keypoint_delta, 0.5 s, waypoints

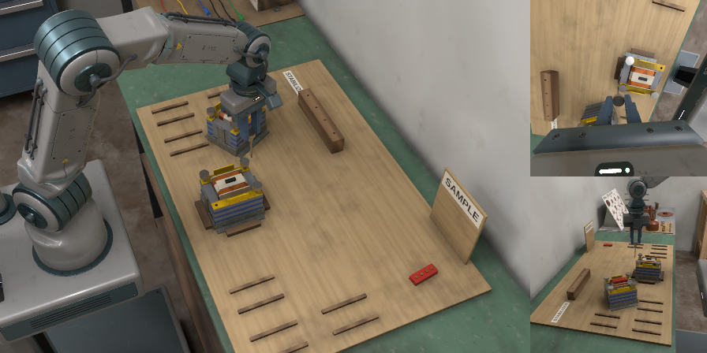R -36 928 936, 0 100 1, -76 1 -65, 21. Base. Camera 1138, 0 76 66, 100 1 0

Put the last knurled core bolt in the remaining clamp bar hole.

R453513402475500501524499494 B500500500
